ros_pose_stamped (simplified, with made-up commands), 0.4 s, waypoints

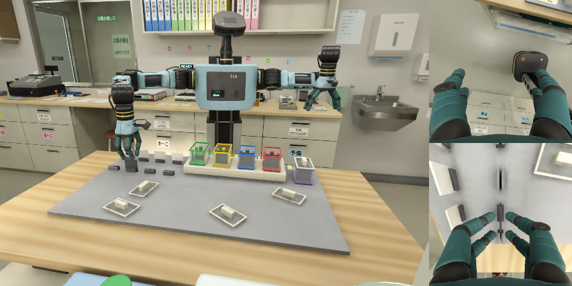R 539 -367 935, 0 0 -100, 98 -17 0, 16, tips 18 -16 131, 19 16 131, -19 16 131, -19 -16 131. L 301 420 1065, 0 0 -100, 0 -100 0, 112, tips 19 66 131, 19 -66 131, -19 -66 131, -19 66 131. Base. Camera 1382 -48 1281, -94 -1 -34, -1 100 0
right_pose: {position: {x: 0.5385, y: -0.3674, z: 0.9347}, orientation: {x: 0.766, y: 0.643, z: 0.001, w: 0.001}}
right_gripper: {position: 0.0158}
right_thumb: {thumb_x: 0.0185, thumb_y: -0.0160, thumb_z: 0.1311}
right_index: {index_x: 0.0186, index_y: 0.0160, index_z: 0.1313}
right_middle: {middle_x: -0.0186, middle_y: 0.0161, middle_z: 0.1310}
right_ring: {ring_x: -0.0186, ring_y: -0.0162, ring_z: 0.1309}
left_pose: {position: {x: 0.3009, y: 0.4198, z: 1.0649}, orientation: {x: 1.000, y: 0.001, z: -0.001, w: 0.000}}
left_gripper: {position: 0.1117}
left_thumb: {thumb_x: 0.0186, thumb_y: 0.0661, thumb_z: 0.1310}
left_index: {index_x: 0.0186, index_y: -0.0661, index_z: 0.1310}
left_middle: {middle_x: -0.0186, middle_y: -0.0661, middle_z: 0.1310}
left_ring: {ring_x: -0.0186, ring_y: 0.0661, ring_z: 0.1310}
base: {forward: 0.0000, left: 0.0000, turn_left: 0.000}

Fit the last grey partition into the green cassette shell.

right_pose: {position: {x: 0.5384, y: -0.3671, z: 0.9162}, orientation: {x: 0.766, y: 0.643, z: 0.001, w: 0.001}}
right_gripper: {position: 0.0057}
right_thumb: {thumb_x: 0.0184, thumb_y: -0.0110, thumb_z: 0.1311}
right_index: {index_x: 0.0186, index_y: 0.0110, index_z: 0.1313}
right_middle: {middle_x: -0.0186, middle_y: 0.0111, middle_z: 0.1310}
right_ring: {ring_x: -0.0186, ring_y: -0.0112, ring_z: 0.1309}
base: {forward: 0.0001, left: 0.0000, turn_left: 0.000}
